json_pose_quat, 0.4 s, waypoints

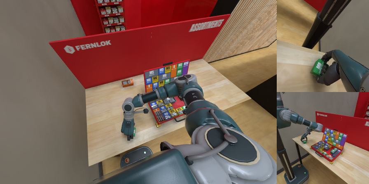R 267 -29 37, 0 0 -100, -91 41 0, 49, tips 15 14 125, 24 78 126, 7 78 126, -10 41 65, -21 40 58. Base. Head -20 55. Camera 121 -28 712, 54 -19 -82, -34 -94 0
{"arm": {"position": [0.267, -0.029, 0.037], "rotation": [0.001, -0.541, 0.841, -0.001], "gripper": 0.049, "thumb": [0.015, 0.014, 0.125], "index": [0.024, 0.078, 0.126], "middle": [0.007, 0.078, 0.126], "ring": [-0.010, 0.041, 0.065], "little": [-0.021, 0.040, 0.058]}, "base": [0.000, 0.000, 0.000], "head": [-0.348, 0.961]}

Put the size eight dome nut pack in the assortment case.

{"arm": {"position": [0.267, -0.030, 0.044], "rotation": [0.001, -0.532, 0.847, 0.000], "gripper": 0.034, "thumb": [0.016, 0.034, 0.121], "index": [0.023, 0.068, 0.124], "middle": [0.006, 0.066, 0.123], "ring": [-0.010, 0.041, 0.061], "little": [-0.020, 0.040, 0.055]}}
